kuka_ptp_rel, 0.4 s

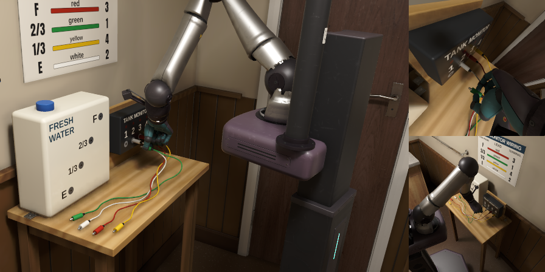R joints 1 51 35 119 90 -52 -8, 447 122 894, 10 24 -97, 41 -90 -18, 0, tips 19 36 106, 18 57 108, 6 46 62, -10 44 55, -22 42 50. Torso joints 776. Base. Camera -423 996 1420, 56 -75 -35, -78 -62 8

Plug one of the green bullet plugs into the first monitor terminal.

PTP_REL {A1 -0.13, A2 0.64, A3 -0.01, A4 -1.80, A5 1.29, A6 -0.50, A7 -1.04}
GRIP(0.1)
SET_middle({middle_x 0.0, middle_y -1.0, middle_z 1.7})
SET_ring({ring_x 0.1, ring_y -1.1, ring_z 1.2})
SET_little({little_x 0.4, little_y -1.2, little_z 1.2})
